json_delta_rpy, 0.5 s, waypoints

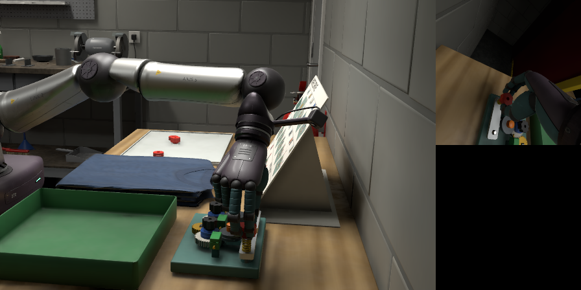R 696 -297 85, 0 0 -100, -25 -97 0, 23, tips 15 28 124, 24 65 125, 6 66 126, -10 43 56, -22 42 51. Base. Camera 734 -1093 412, -11 97 -24, 99 12 2

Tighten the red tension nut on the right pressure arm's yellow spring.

{"arm": {"position": {"x": -1.1, "y": 0.8, "z": 0.9}, "rotation": {"roll": 0.1, "pitch": -0.1, "yaw": 17.9}, "grip": 0.34, "thumb": {"thumb_x": 0.1, "thumb_y": -6.6, "thumb_z": 0.0}, "index": {"index_x": 0.1, "index_y": 6.6, "index_z": 0.0}, "middle": {"middle_x": 0.0, "middle_y": 6.3, "middle_z": -0.1}, "ring": {"ring_x": 0.0, "ring_y": -1.3, "ring_z": 1.1}, "little": {"little_x": 0.8, "little_y": -0.8, "little_z": 0.6}}, "base": {"forward": 0.1, "left": 0.1, "turn_left": 0.0}}
